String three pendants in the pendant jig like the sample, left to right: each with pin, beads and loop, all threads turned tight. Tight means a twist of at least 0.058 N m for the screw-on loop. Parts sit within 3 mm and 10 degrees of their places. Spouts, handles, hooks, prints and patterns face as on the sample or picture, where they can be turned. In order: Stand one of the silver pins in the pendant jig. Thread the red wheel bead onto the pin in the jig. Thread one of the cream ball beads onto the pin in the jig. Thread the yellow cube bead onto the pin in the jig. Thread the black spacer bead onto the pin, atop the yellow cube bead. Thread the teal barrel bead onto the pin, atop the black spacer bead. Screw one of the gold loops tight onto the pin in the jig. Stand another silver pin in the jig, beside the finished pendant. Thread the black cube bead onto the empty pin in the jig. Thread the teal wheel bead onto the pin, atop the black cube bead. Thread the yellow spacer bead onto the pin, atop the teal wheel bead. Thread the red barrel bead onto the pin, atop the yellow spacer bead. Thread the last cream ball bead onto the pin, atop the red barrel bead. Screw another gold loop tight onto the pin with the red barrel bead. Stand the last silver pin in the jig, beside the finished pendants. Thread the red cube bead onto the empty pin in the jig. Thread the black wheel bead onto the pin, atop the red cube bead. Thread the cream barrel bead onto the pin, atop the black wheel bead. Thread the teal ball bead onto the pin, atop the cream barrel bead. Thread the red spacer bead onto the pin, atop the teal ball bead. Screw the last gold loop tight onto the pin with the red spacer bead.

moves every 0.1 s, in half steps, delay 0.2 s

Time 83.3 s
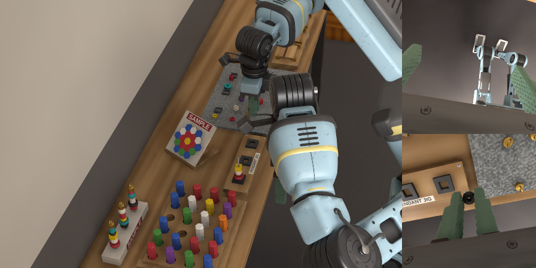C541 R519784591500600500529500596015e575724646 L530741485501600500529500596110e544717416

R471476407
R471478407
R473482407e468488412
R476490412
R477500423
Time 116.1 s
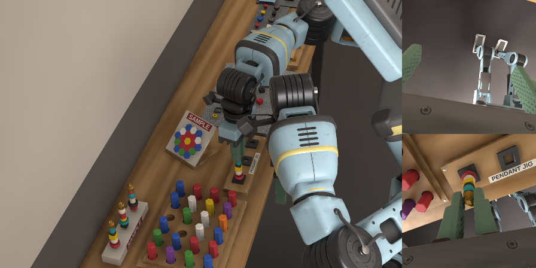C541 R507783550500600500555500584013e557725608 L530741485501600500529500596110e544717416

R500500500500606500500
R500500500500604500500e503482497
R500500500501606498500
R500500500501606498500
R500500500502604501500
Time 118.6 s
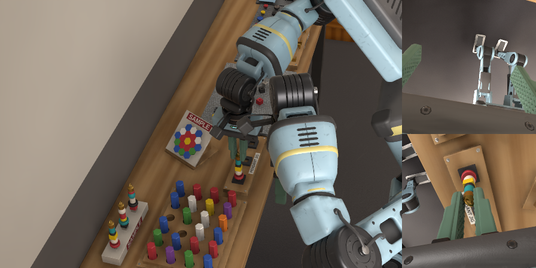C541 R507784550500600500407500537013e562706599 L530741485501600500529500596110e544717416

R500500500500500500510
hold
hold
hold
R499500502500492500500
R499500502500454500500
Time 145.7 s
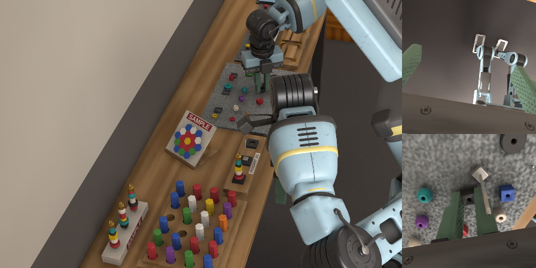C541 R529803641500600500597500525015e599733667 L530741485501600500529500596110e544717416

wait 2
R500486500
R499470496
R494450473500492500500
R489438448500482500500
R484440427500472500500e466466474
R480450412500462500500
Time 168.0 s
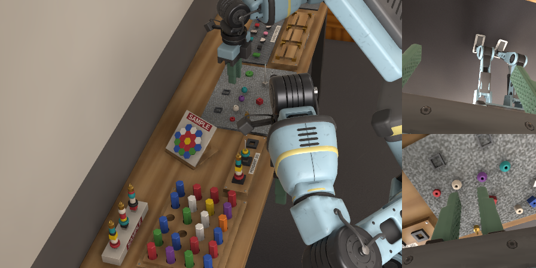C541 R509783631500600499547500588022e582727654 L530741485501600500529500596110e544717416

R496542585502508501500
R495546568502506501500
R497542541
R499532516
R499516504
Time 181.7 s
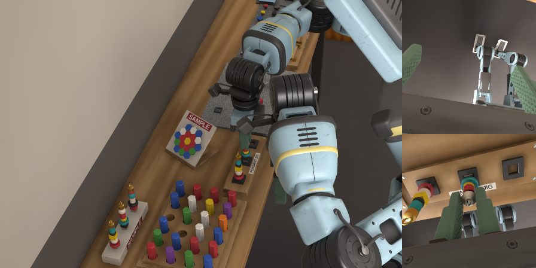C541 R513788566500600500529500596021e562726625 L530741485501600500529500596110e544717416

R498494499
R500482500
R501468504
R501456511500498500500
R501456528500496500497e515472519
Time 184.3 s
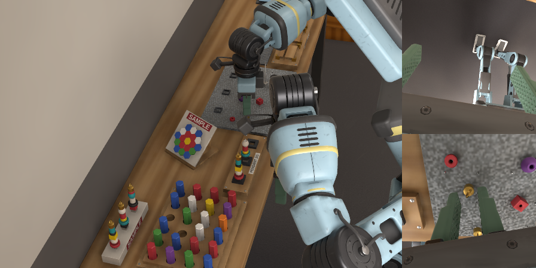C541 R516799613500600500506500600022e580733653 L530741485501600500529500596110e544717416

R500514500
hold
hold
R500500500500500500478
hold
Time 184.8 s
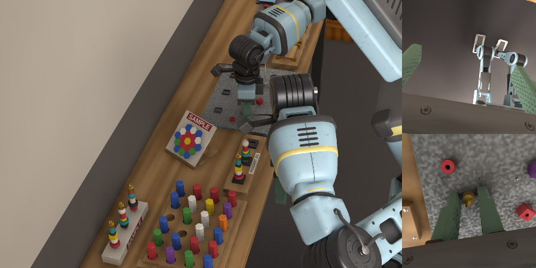C541 R516803612500600500507500600022e580736653 L530741485501600500529500596110e544717416

hold
hold
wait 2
R500488500
R499472496500502500500
R498448480500508500500
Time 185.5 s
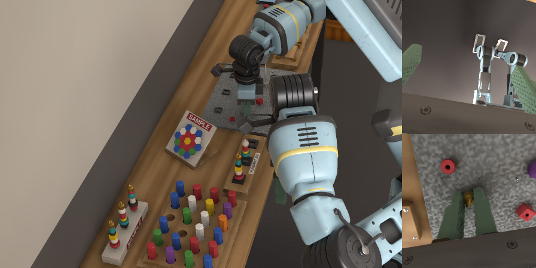C541 R516803612500600500507500600013e580736653 L530741485501600500529500596110e544717416

R498432461500516500500e488460484
R497430438500526500500e476456469
R496438421501534498500
R494448410501536498500
R493456405500536500500
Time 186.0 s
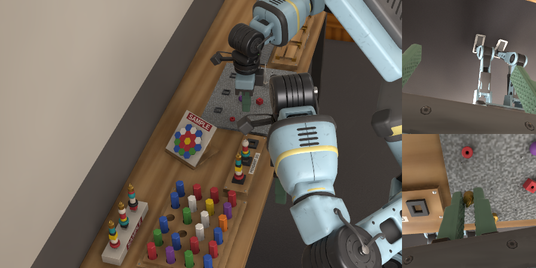C541 R516789604499600500520500598013e577728650 L530741485501600500529500596110e544717416

R494462403500536500500
R494466403500536500500
R494476410500534500500e472476436
R495490425498530499500
R495506450498520499500
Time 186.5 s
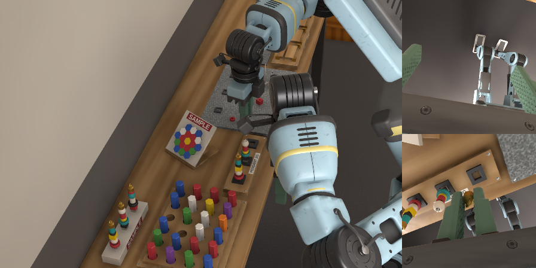C541 R514777578500600501552499585013e567721633 L530741485501600500529500596110e544717416

R497516476500508500500
R501512492499502502500
R501504498
hold
hold
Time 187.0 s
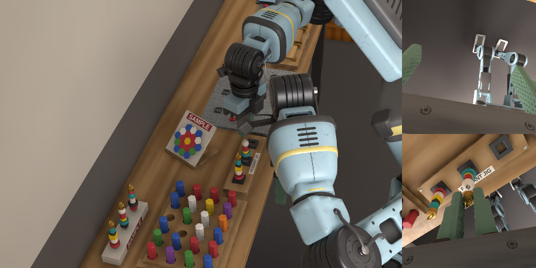C541 R513778566500600500565500576013e563720624 L530741485501600500529500596110e544717416

R497510501
R497518501
R497520501
R500518500
R500514500
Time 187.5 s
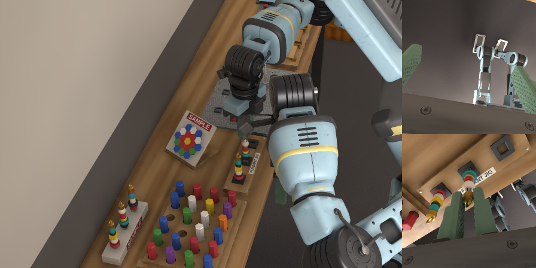C541 R513780567500600500565500576013e563721624 L530741485501600500529500596110e544717416

R500510500
hold
hold
hold
R500500500500544500500
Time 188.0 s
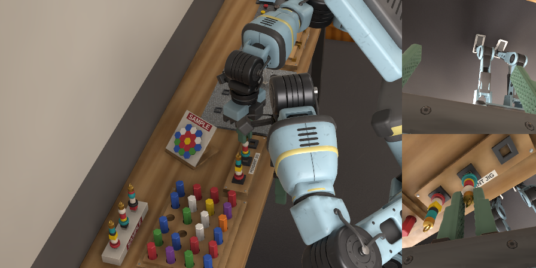C541 R512783567500600500565500576013e562723624 L530741485501600500529500596110e544717416

R500500500500590500500
R500500500500604500500
R500500500501604498500e503484497
R499500502501604498500
R500500500502602501500
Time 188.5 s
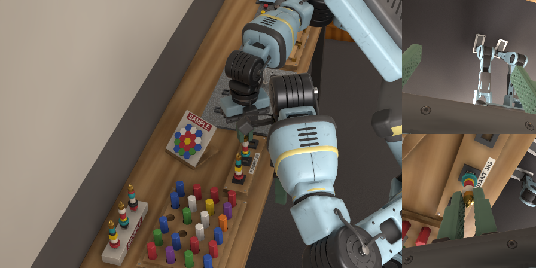C541 R513783567500600500597500523013e562722624 L530741485501600500529500596110e544717416

R500500500502604501500
R500502500500606500500
R499502502500604500500e502478492
R499500502500604500500
R498502499502604501500
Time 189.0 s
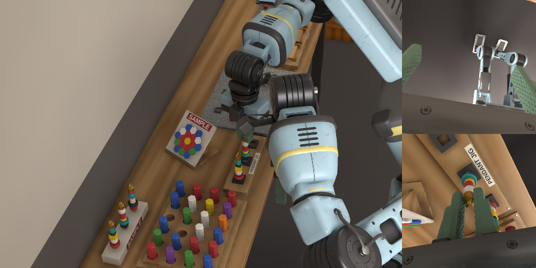C541 R513783567500600500573500431013e563718623 L530741485501600500529500596110e544717416

R498502499502604501500
R499502502500604500500
R499502502500604500500
R500502500500604500500
R498502499502606501500e503476484
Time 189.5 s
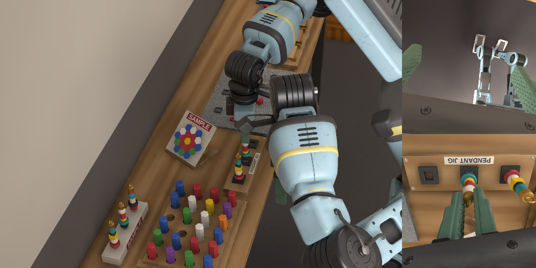C541 R513783567500600500483499402013e564713621 L530741485501600500529500596110e544717416

R498502499502604501500
R498502499500604500500
R500502500500606500500
R500502500500606500500
R498502499500604500500e506474481
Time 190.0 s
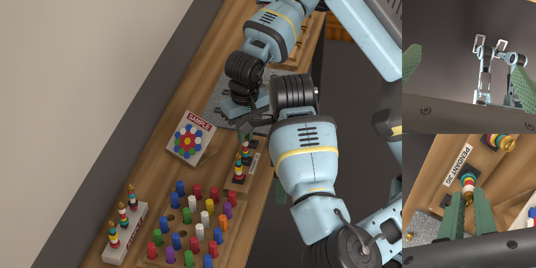C541 R513783567500600500408500461013e565708618 L530741485501600500529500596110e544717416

R498502499500596500500
R498502499499560502500
R497502501499520502500
hold
hold
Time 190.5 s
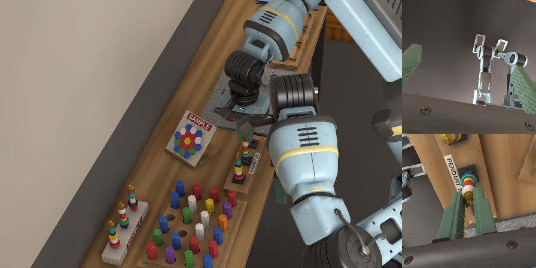C541 R513783566500600500407500536013e566702614 L530741485501600500529500596110e544717416

R500500500500500500500
hold
hold
hold
R500500500500500500510
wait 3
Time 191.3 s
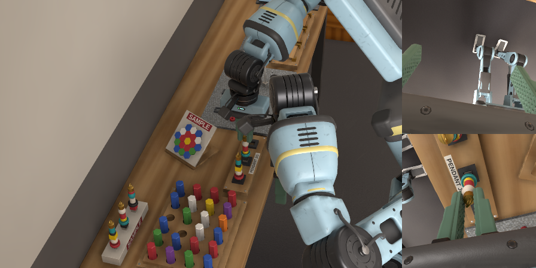C541 R513783566500600500407500537017e566702614 L530741485501600500529500596110e544717416

R500500500500496500500
R498500499499462502500
R497502501499420502500
R500502500500398500500
R502500501500392500500
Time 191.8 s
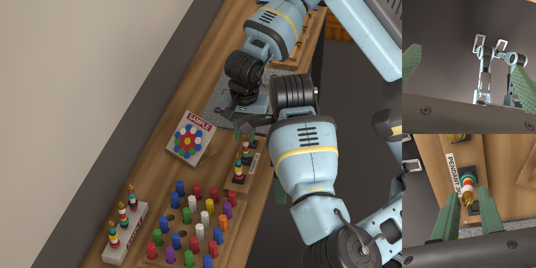C541 R512783566500600500401500517023e566703615 L530741485501600500529500596110e544717416

R500500500500392500500
R500500500500392500500
R500500500500392500500e498514508
R500500500499392502500
R500500500499394502500
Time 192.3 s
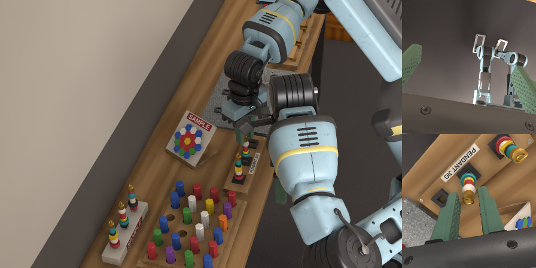C541 R512783567500600500435500424023e564710619 L530741485501600500529500596110e544717416

R500500500500392500500
R500500500500392500500
R500500500500394500500
R500502500500392500500e497514503
R500500500500392500500
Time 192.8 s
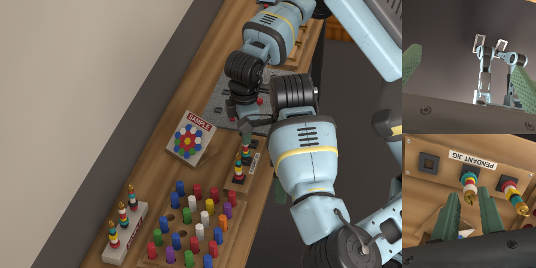C541 R512783567500600500530500405023e563715622 L530741485501600500529500596110e544717416

R500500500500392500500
R500500500498392499500
R500500500498392499500
R500500500499392502500e499510504
R500500500499392502500
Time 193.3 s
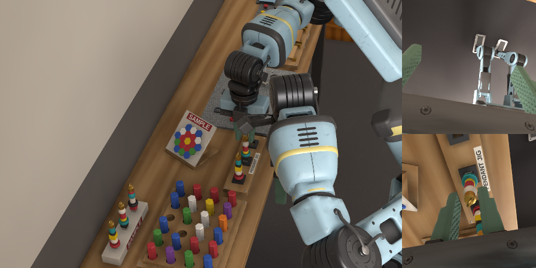C541 R512783567500600500597500477023e563720623 L530741485501600500529500596110e544717416

R500500500500392500500
R500500500500392500500
R500500500500392500500e499508502
R500500500500392500500
R500500500500392500500
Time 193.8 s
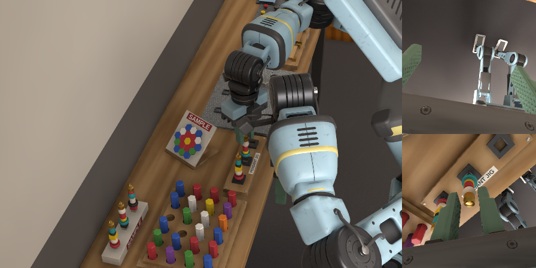C541 R512783567500600500570500571023e562723624 L530741485501600500529500596110e544717416

R501502498500392500500
R500500500499392502500e499504502
R500500500500392500500
R500498500500396500500
R500500500500428500500
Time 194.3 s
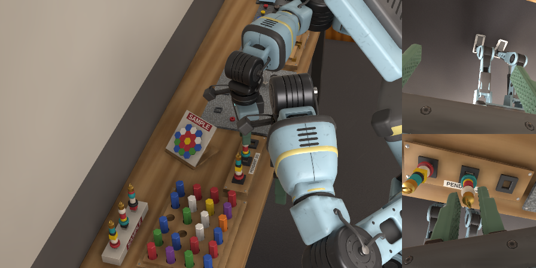C541 R512783567500600500475500597023e562726625 L530741485501600500529500596110e544717416

R500500500500472500500
hold
R500500500500500500500
hold
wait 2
R503500499500500500477
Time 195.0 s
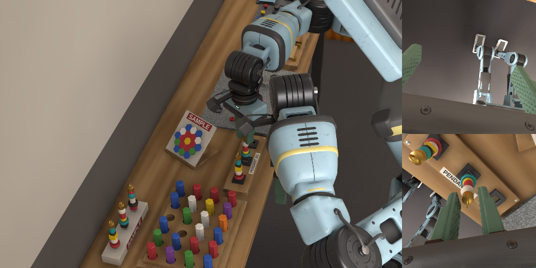C541 R512783567500600500437500578023e562727625 L530741485501600500529500596110e544717416

hold
hold
hold
R500500500500504500500
R500500500500538500500
R500500500500580500500
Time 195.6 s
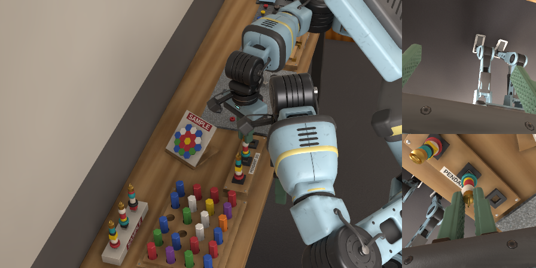C541 R513783566500600500437500578013e562727625 L530741485501600500529500596110e544717416

R500500500500602500500e501486498
R500500500500606500500
R500500500500608500500
R500500500500608500500
R500500500501608498500
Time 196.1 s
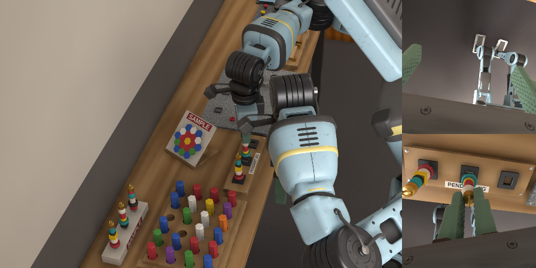C541 R513783566500600500503500600013e562725625 L530741485501600500529500596110e544717416

R500500500501608498500e500486494
R500500500500606500500
R500500500500606500500
R499500502500608500500
R500500500501610498500e502482494
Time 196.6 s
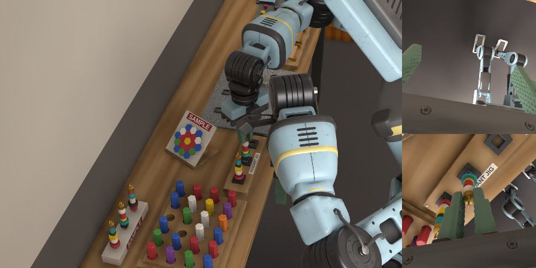C541 R513783566500600500587500549013e562722624 L530741485501600500529500596110e544717416

R500500500501608498500
R500500500502608501500
R500500500502606501500
R500500500500608500500
R499500502500608500500e504482495
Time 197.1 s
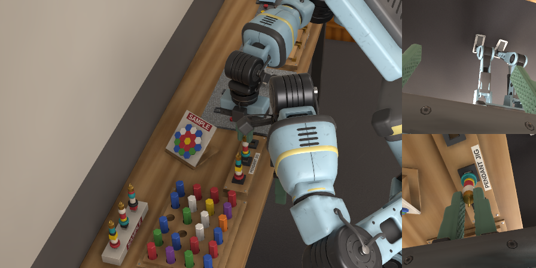C541 R513783566500600500587500451013e563718623 L530741485501600500529500596110e544717416

R500500500501606498500
R500500500501608498500
R500500500500608500500
R500500500500608500500e505476491
R500500500500608500500
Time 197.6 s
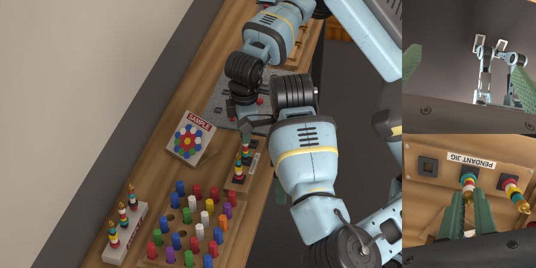C541 R513783566500600500503500400013e563714621 L530741485501600500529500596110e544717416

R500500500500608500500
R500500500500606500500
R500500500500608500500
R500502500500608500500
R500502500501608498500e504476480
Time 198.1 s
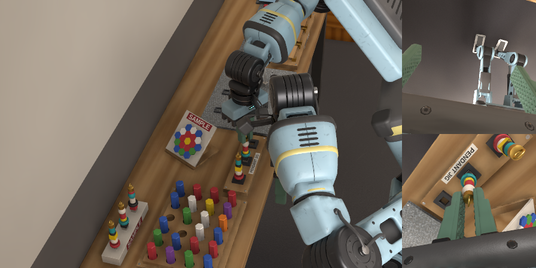C541 R513783566500600500416500445013e565709619 L530741485501600500529500596110e544717416

R498502499501604498500
R498502499500570500500
R500500500500528500500
hold
hold
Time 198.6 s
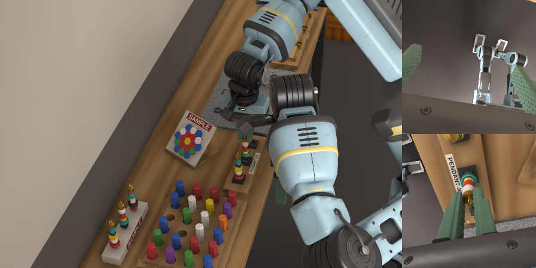C541 R513783566500600500406500533013e566703615 L530741485501600500529500596110e544717416

R500500500499500502510
hold
hold
hold
hold
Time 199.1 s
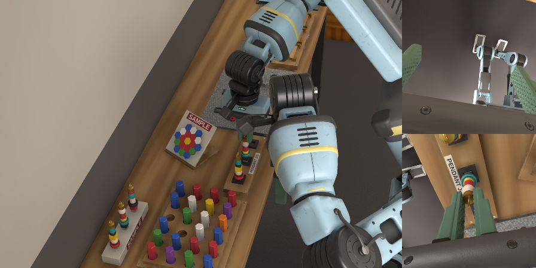C541 R513783566500600500407500536013e566703615 L530741485501600500529500596110e544717416

hold
R500500500500482500500
R500500500500442500500
R500502500500408500500
R500502500500396500500
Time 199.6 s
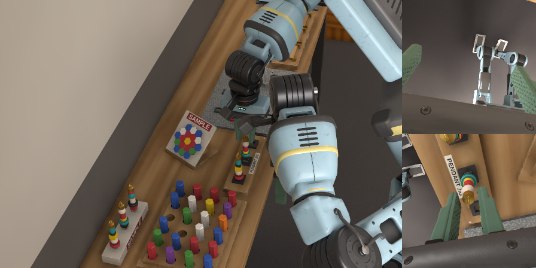C541 R513783566500600500405500530023e566703615 L530741485501600500529500596110e544717416

R500500500500396500500
R500500500500396500500
R500500500500394500500e498514508
R500500500499394502500
R500500500499394502500
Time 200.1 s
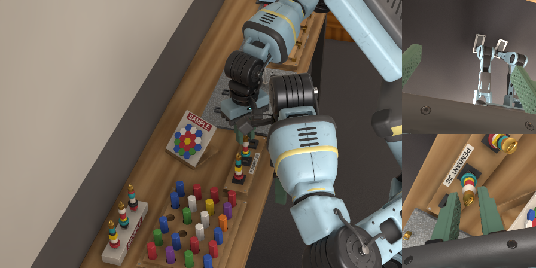C541 R513784566500600500419500441023e564710619 L530741485501600500529500596110e544717416

R500500500500394500500
R500500500500394500500
R500500500500394500500
R500500500500396500500e499510504
R500500500499394502500
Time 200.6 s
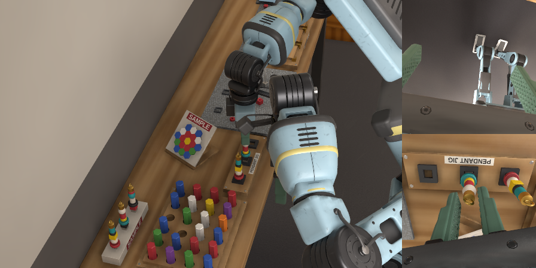C541 R513783566500600500508500400023e563715622 L530741485501600500529500596110e544717416

R500500500499394502500
R500502500500394500500
R500500500500396500500
R500500500500394500500
R500500500500394500500e499508502
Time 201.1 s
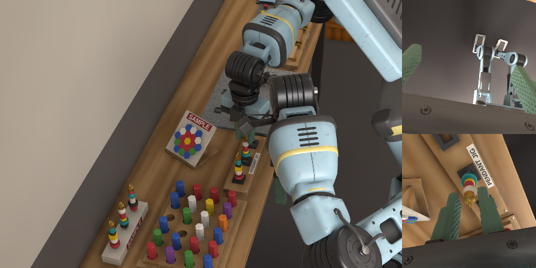C541 R513783566500600500588500453023e563719623 L530741485501600500529500596110e544717416

R502502501500394500500
R501500498500394500500
R500500500500396500500
R500500500500396500500
R500500500498394499500e499506502
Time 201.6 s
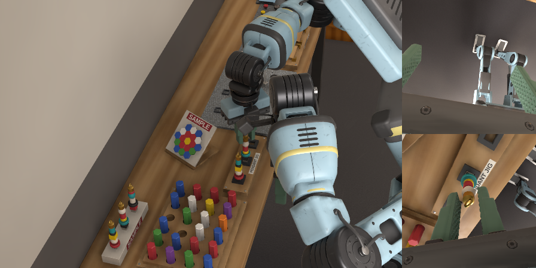C541 R513784566500600500587500550023e562723624 L530741485501600500529500596110e544717416

R500500500498394499500
R500500500499394502500
R500500500500410500500
R500500500500452500500
hold
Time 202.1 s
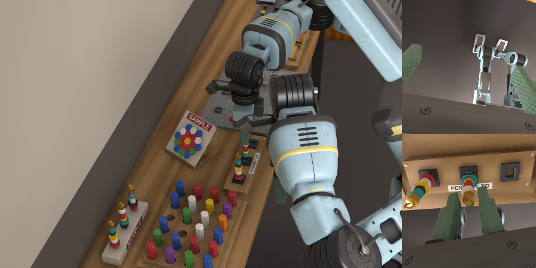C541 R513784566500600500505500600023e562725625 L530741485501600500529500596110e544717416

hold
R500500500500500500477
hold
hold
hold
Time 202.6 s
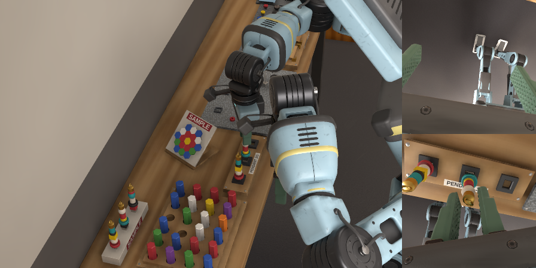C541 R513784566500600500483500599023e562726625 L530741485501600500529500596110e544717416

R500500500500504500500
R500500500500536500500
R500500500500578500500
R500500500500600500500e499486497
R500500500501604498500
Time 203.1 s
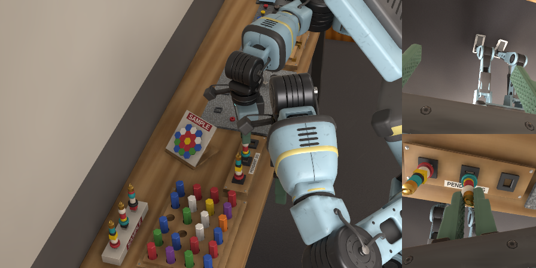C541 R513784566500600500495500600013e562726625 L530741485501600500529500596110e544717416

R500500500501606498500
R500500500500606500500
R500500500500606500500e503486499
R500500500500606500500
R500500500501606498500
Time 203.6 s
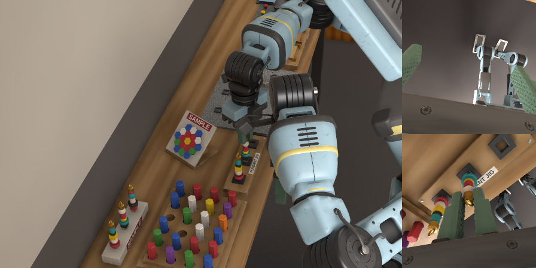C541 R513784566500600500580500560013e562723624 L530741485501600500529500596110e544717416

R500500500501604498500
R500500500501604498500e501482492
R502500501502606501500
R502500501502608501500
R500500500500604500500
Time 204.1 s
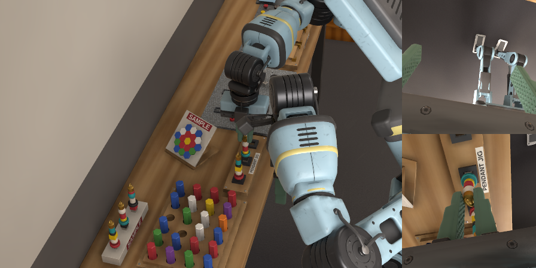C541 R513784566500600500594500465013e563720623 L530741485501600500529500596110e544717416

R500500500501606498500
R500500500501606498500
R500500500500606500500e504478493
R500500500500606500500
R500500500500606500500
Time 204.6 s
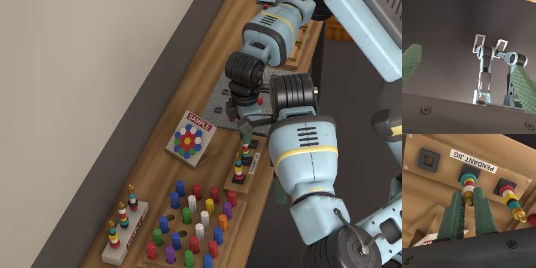C541 R513784566500600500520500402013e563716622 L530741485501600500529500596110e544717416

R500500500500606500500
R500500500500606500500
R500500500500606500500
R500500500500606500500e505474485
R500500500500604500500
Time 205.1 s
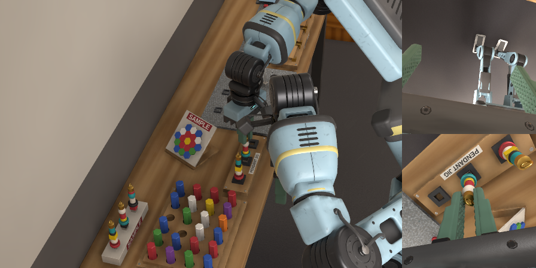C541 R513784566500600500427500431013e564710620 L530741485501600500529500596110e544717416

R500500500500604500500
R500500500500602500500
R498500499500570500500
R498500499500528500500
hold
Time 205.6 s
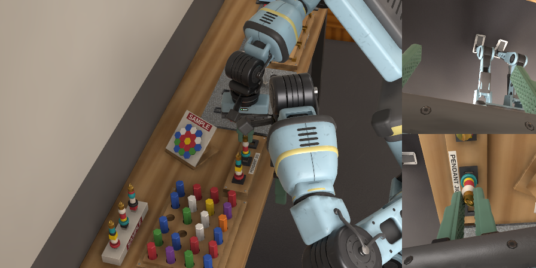C541 R513784566500600500403500523013e565704616 L530741485501600500529500596110e544717416

hold
R500500500500500500510
hold
hold
hold
